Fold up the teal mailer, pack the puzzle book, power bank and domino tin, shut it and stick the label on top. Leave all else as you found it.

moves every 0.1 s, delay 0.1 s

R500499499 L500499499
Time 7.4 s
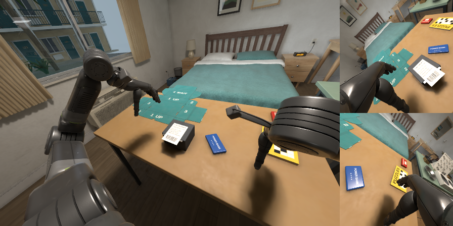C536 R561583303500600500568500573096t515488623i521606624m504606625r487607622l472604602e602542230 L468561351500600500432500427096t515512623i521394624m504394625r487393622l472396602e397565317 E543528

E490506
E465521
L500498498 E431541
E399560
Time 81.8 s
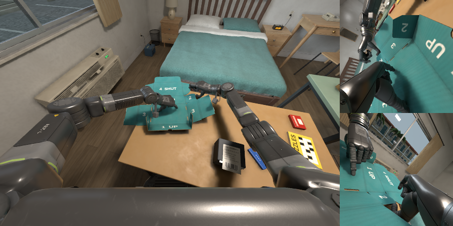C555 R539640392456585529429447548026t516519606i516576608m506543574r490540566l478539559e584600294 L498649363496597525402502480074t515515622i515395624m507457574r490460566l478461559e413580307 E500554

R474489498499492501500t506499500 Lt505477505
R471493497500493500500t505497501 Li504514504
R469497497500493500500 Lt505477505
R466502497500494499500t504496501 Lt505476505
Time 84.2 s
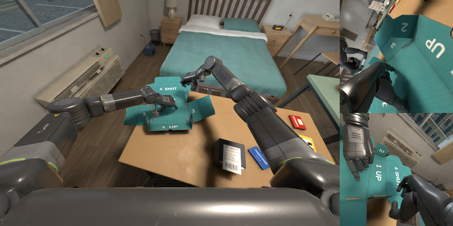C555 R531631393500600500412500547014t517526605i518566607m506543573r490540565l479539558e573578311 L498649363496597525402501480072t515513623i515395624m507457574r490460566l478461559e414580307 E500554

Ri499504501m500500502
Rl500500501
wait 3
Lt504478505
hold
R499500499
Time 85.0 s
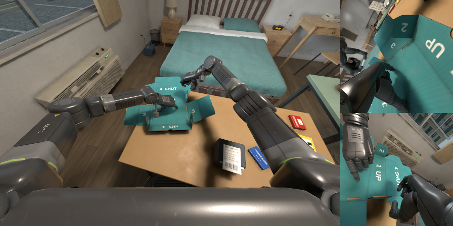C555 R531631393500600500412500547016t517525606i517569608m506543575r490540566l479539560e573578311 L498649363496597525402501480073t515513623i515395623m507457574r490460566l478461559e414580307 E500554

R497500494e511502497
R497503491t501504500i501496500
R498512494t501504499i501496499m500500499r500500499
R499520499t501500500i500499500r499500500
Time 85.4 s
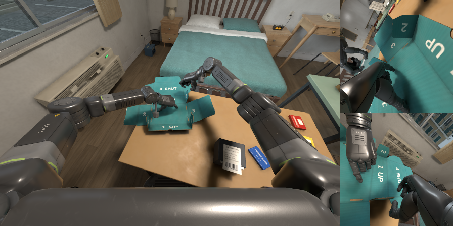C555 R530631391500600500412500547014t517526606i517567608m506543575r490540566l479539560e576579310 L498648363496597525402501480073t515513623i515395623m507457574r490460566l478461559e414580307 E500554

R499522500t500503500i500496500
R500518501i500496501
Rm500500501
R500503501t500503500i501495500r501500500
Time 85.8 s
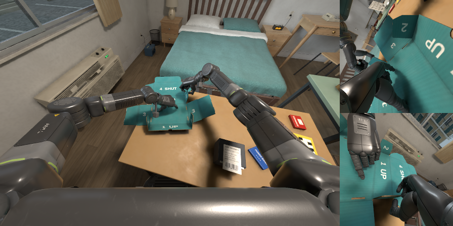C555 R530639390500600500412500548009t517530606i518563608m506543573r489540566l479539560e574582309 L498649363496597525402501480073t515513623i515395623m507457574r490460566l478461559e414580307 E500554

Rt500503500i501495500
Ri501495500
Rt500503500i500495500
Rt500503500i500495500 Lt505479505
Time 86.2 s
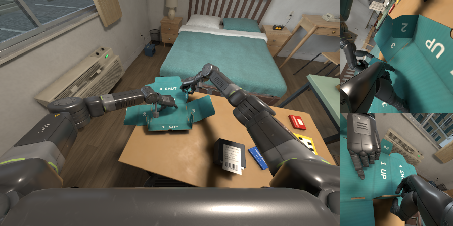C555 R530639390500600500412500547003t517533606i519558608m506543574r490540566l479539560e574582309 L498649363496597525402501480073t515513623i515395623m507457574r490460566l478461559e414580307 E500554

Rt500503500i500495500
Rt500503500i501495499
Rt500500499i500498499
Rt501509495i502490493m500500498r500500498l500500498
Rt503518488i504482486m500500497r500500497 Lt505479504
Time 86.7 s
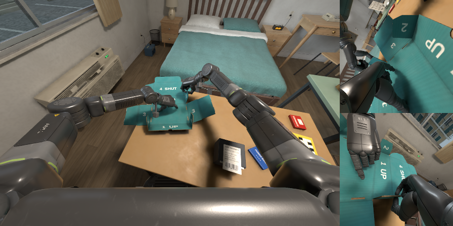C555 R529639390500600500412500547000t517535607i519554609m506543574r490540566l479539560e574582309 L498649363496597525402501480073t515513623i515395623m507457574r490460566l478461559e414580307 E500554

R500500499501498500500t504523485i505478482m500500497l501500497
R500496495503493499500t504522485m500500497r500500497l501501497
R500493491505486498500t505523484i505478482m500500497r500500497
R499490487507475498500m500500497l501500498
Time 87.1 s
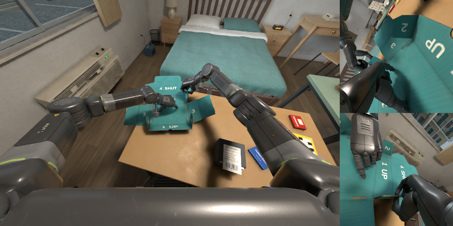C555 R529639389501600502410500543000t516536606i519553608m506544571r491540563l479539557e575582308 L498648363496597525402501480073t515514622i515395623m507457574r490460566l478461559e414580307 E500554

R500489483508470499500i505479483m500500497r499500497l500500498 Lt505478505i503514504
R501490479509477500500m500500497l500500498
R502493477509488500500 Lt505478505
R502497475509495500500m500500497r500501497l500501498
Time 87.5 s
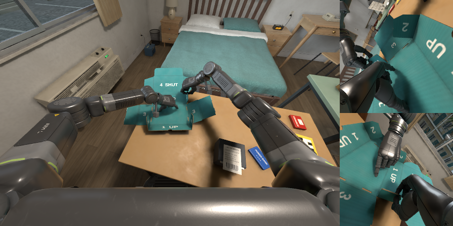C555 R529635383500599514400499510000t518538606i519552608m506544567r490540560l479540554e580584306 L499648362496597525402501480072t515513623i517394624m507457574r490460566l478461559e415580307 E500554

R501502475509499500500e533511477 Li501514504
R502507475509500500500
R502511476509500500500m500501498r500501499l500501499 Li500514504
R502514477509500500500 Li500514503
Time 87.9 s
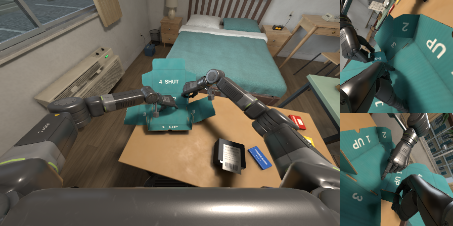C555 R529634375499596528400497505000t517538606i519552608m506544564r490541557l479541552e593589298 L498649363496597525402501480072t515512623i517395624m507457574r490460566l478461559e414580308 E500554

R502516479508500500500
R501518482507500500500t504521485i505479483r500501499
R501518486505500500500
R501519491 Lt507482504
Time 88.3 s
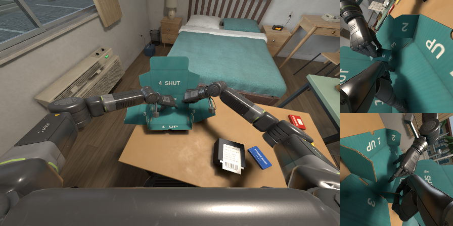C555 R529638367499591540400496505000t517538605i519552608m506545563r490542556l478541551e601593289 L498649363496597525402501480069t513511623i514397624m507457574r490460566l478461559e414580308 E500554

R501517496
R500512499 Lt508484504
Lt509485504
Lt509486503i504510503
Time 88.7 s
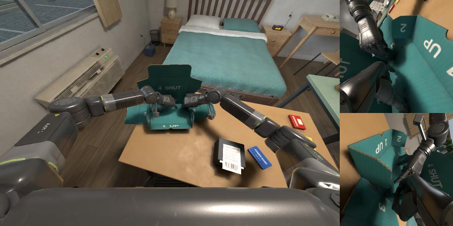C555 R529642364498590543400496505000t517539605i519552608m506545562r490542556l478542551e602595285 L498648363496597525402501480066t513508624i514398624m507457574r490460566l478461559e414580308 E500554

Lt509488503
Lt510489503
R500506501 Lt510489503i504510503
Lt510490502
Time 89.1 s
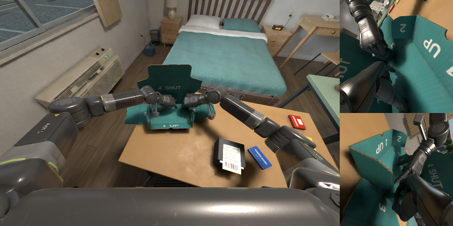C555 R529642364498590543400496505000t516539605i519552608m506545562r490542556l478542551e602595285 L498648364496597525402501480066t513509624i514399625m507457574r490460566l478461559e414580308 E500554

Lt510491502i505509502
Lt510491502
Lt510491502i504507501
Lt509491503i504507502
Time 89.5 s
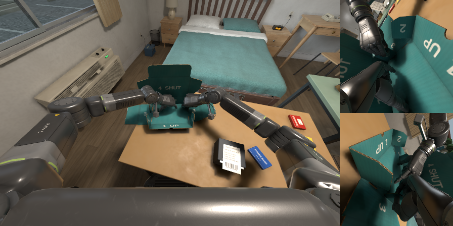C555 R529642364498590543400496505000t516539605i519552608m506545562r490542556l478542551e602595285 L498648364496597526402501480067t515510624i515400625m507457574r490460566l478461559e414580308 E500554

Lt509492502
Li504508502
hold
L496517497t508492502
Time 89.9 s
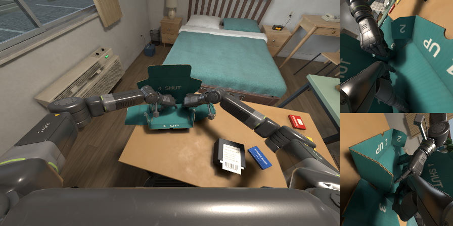C555 R529643364498590543400496505000t516539605i519552608m506545562r490542556l478542551e602595285 L498648364496597525402501480067t516511624i516400625m507457574r490460566l478461559e414580308 E500554

L495506497t508493502i504508502e498498500
Rt506521486i506479482r499501500 L495491497t507493502i503509502e493490501
L496476494498493499500
L498464491498485498500t499501500i499499500
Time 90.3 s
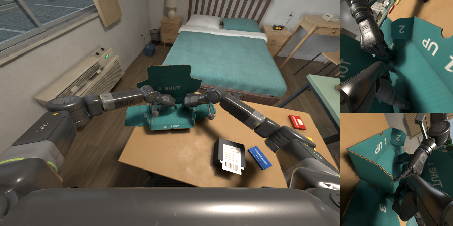C555 R529642363498591542400496505000t516539605i519552608m506545562r490542556l478542551e602595285 L497647362495597524402500480060t522506625i519405626m507457574r490460566l478461559e413578308 E500554

L498465489498477497500t493506499i497489498
L499473490497471497500t493507498i497487497
L499479493497467496500t495505498
L499480494497467496500
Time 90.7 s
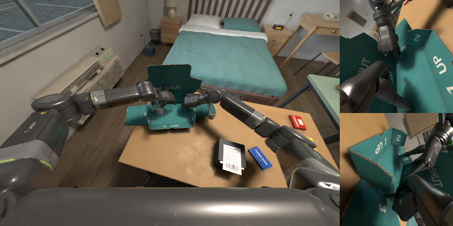C555 R529642363498591542400496505000t516538605i519552608m506545562r489543556l478542551e602595285 L496634358492598519412503452067t517509624i516398625m507457574r490460566l478461559e408575306 E500554

L496481493496467495500
L493483492496467495500
L489487491497467496500e505504501
L485491491497467497500
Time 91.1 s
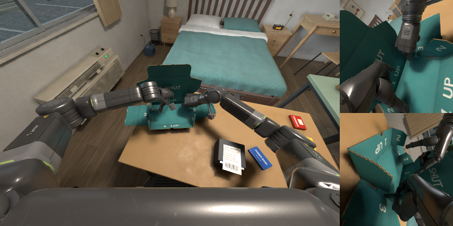C555 R529642363498591542400496505000t516538605i519552608m506545562r489543556l478542551e602595285 L495626355492599510445504417071t516512623i516395624m507457574r490460566l478461559e409579305 E500554

L483495491496468496500
L482499492496468496500
L480500492496467496500
L480501492496467497500e506507499
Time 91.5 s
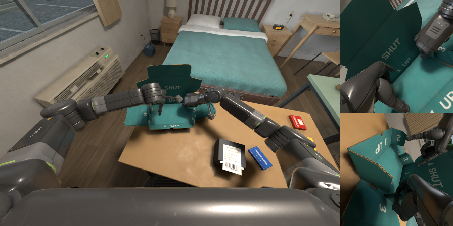C555 R529642363498591542400496505000t516538605i519552608m506545562r489543556l478542551e602595285 L488624351495600502490501401071t516512623i516395624m507457574r490460566l478461559e411582305 E500554

L480501492496467497500e506507499
L481501492497468497500e506508498
L487501494498479498500
L495500498499491499500
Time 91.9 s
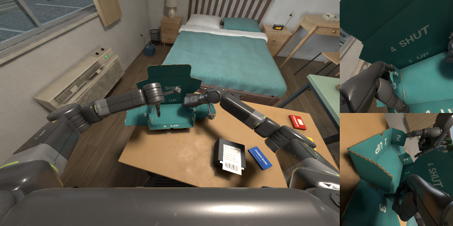C555 R529643363498591542400496505000t516538605i519552608m506545562r489543556l478542551e602595285 L480625348501600496537496407071t516512623i516395624m507457574r490460566l478461559e413585304 E500554

hold
hold
hold
L500499499
L500498498
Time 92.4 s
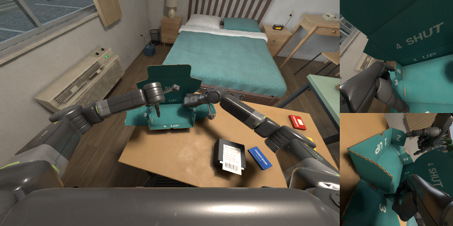C555 R529643363498591542400496505000t516538605i519552608m506545562r489543556l478542551e602595285 L478625347503600495544494410071t516512623i516395624m507457574r490460566l478461559e413586303 E500554

hold
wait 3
Lt500501500i500498499m499499501
Lt500507498i501491496m499495512r500501505l501500502
Lt499514493i503484492m498473535r498491529l501501515
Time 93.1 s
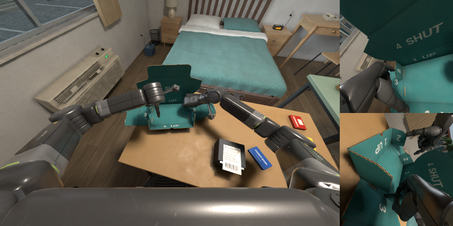C555 R529643363498591542400496505000t516538605i519552608m506545562r489543556l478542551e602595285 L478624347503600495544494410072t516512623i516395624m506457574r490460566l478461559e413586303 E500554

Lt500519487i504479487m498436538r495456548l497479541
Lt503518486i504481486m499422521r496421537l492437539
Lt502511490i503487489m500442502r498425513l489416509
Rt507521486i506479481 Lt498505495i502494493m500473494r502454494l492434485
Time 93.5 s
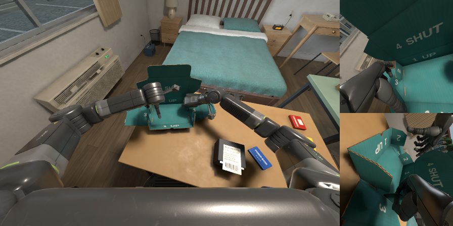C555 R529643363498591542400496505000t516538605i519552608m506545562r489543556l478542551e602595285 L478624347503600495544494410096t516532611i519377614m504401616r485422614l476442601e413586303 E500554

L500499499m500489495r502483493l498470480
Lt498500499r501489494l500491491
L500500502498499499500t500495505i500506506m500503504r501500502l503504504
L499502506495498497500t501490508i500510508m500505505r500502503
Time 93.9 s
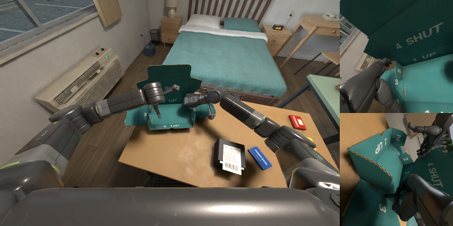C555 R529643363498591542400496505000t516538605i519552608m506545562r489543556l478542551e602595285 L478624347503600495544494410096t514536607i521371607m504371609r487374607l469377586e413586303 E500554

L498506507494498497500t500492507i500505505m500502502l502503504
L498510503t500492505i500504502m500503501r500505504l501503503
L499512500t500503498i500502501m500502502r500502502l500501501
L500512499t500501499i500503502m500504504r500503502l500502502
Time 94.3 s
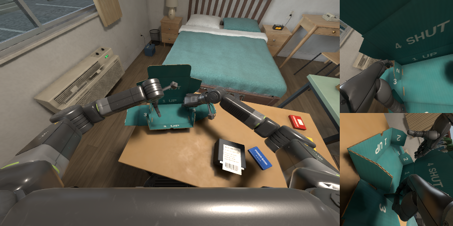C555 R529643363498591542400496505000t516538605i519552608m507545562r489543556l478542551e602595285 L478627349506599489545487412096t515527614i521378614m504375612r487377611l471381590e414587303 E500554

L500512500t500501500m500504504
L500512500t500497502m500503502
L500510499t500496503i500501501
Lt501485507i500509504m500506502r500505504l500504504
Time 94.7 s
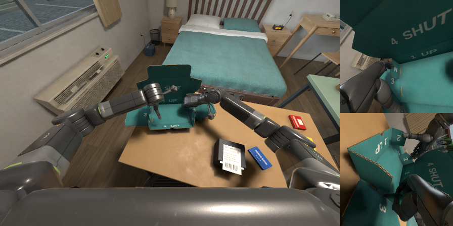C555 R529643363498591542400496505000t516538605i519552608m507545562r489543556l478542551e602595285 L478632349506599489546487412096t515527614i521381615m504379616r487379613l472384593e414589302 E500554

R501504498t504511494i503488491 Lt501473509i499516506m500510503r500506504
R501501498t500501500i500499500m500500501 Lt500503498i500498499m501500500r500499500l500499499
R500500498t500499500i500501500m500500501
R500500499t500498500i500502500m500500501
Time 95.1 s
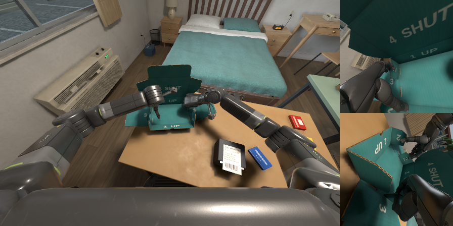C555 R529643363499591542400496505000t516538605i519552608m507545562r489543556l478542551e602595284 L478634349506599489546488412096t516509622i521391620m503384618r488384616l472387596e414590301 E500554

R500495499t501497500i500503500m500500499 Lm501497499
R499487499t500497500i499503500m500500499
R500473497495500500500t500495500i499506500m500499501r500500501l500500501
R501459491485500499500t500490501i498511500m500499506r500498503 L499499499
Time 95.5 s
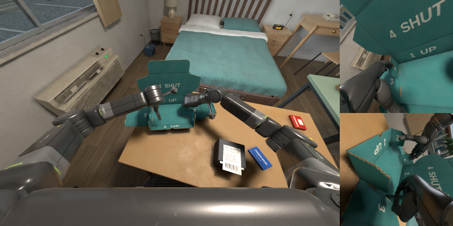C555 R529641363499591542400497505000t516535605i519555608m507545561r489543556l478542551e603594284 L478634348506599489546487412096t515526615i521381616m504378616r487379614l471384593e414590301 E500554

R503459478478500499500t500489502i498513499m500500507r501497504l501498505 Lm500501501
R504473462475499499500t501493501m500501507r501497505l501499503 Lm500502501
R506486452474499499500t501498500m500500506r500499506l501497504
R506492448474500499500i500501500m500499505l501498503
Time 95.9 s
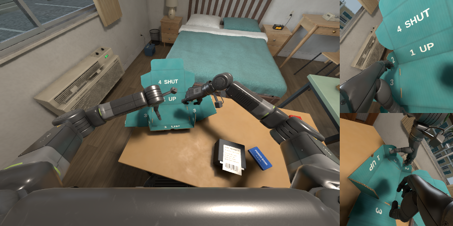C555 R531627353500599516400499505017t516524607i517568607m507545568r490540560l479540555e604587288 L478634348506599489545487412096t515526615i521381616m504379617r487379614l471384593e414590301 E500554

R505496458479500499500m500499504r500501503e508495496
R502498478r500500502l500500502
hold
R499499499499500500500r500500501 Lm500502500
